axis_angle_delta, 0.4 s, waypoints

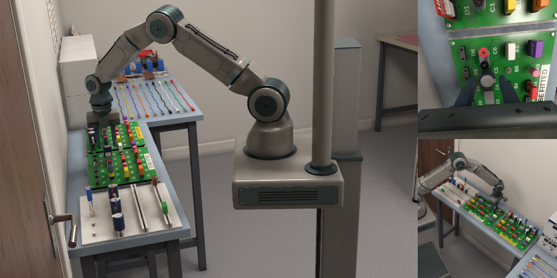R 627 -178 77, 1 -1 -100, -95 -31 0, 42. Base. Camera 104 1454 725, 9 -93 -36, -100 -7 -6

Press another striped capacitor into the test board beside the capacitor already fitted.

position: -4.2 13.3 3.4
base: 0.0 0.0 0.0
